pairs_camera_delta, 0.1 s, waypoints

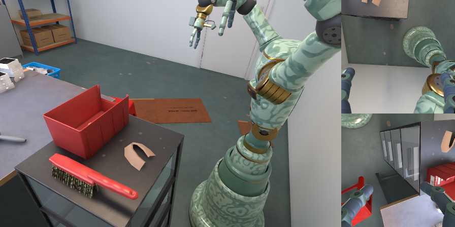R 91 -274 796, -27 93 27, -39 15 -91, 48, tips 0 -32 97, 0 28 97. L 131 -203 470, -7 81 58, 42 -50 75, 83, tips 0 50 96, 0 -49 97. Camera 720, 8 -81 -58

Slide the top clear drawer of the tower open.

R: position x=-28 y=+64 z=+17 rotation rx=-17.4 ry=-5.3 rz=+8.5 grip=+8 thumb thumb_x=+0 thumb_y=-2 thumb_z=-1 index index_x=+0 index_y=+5 index_z=+0 | L: position x=+0 y=+0 z=+0 rotation rx=+0.0 ry=-0.1 rz=+0.1
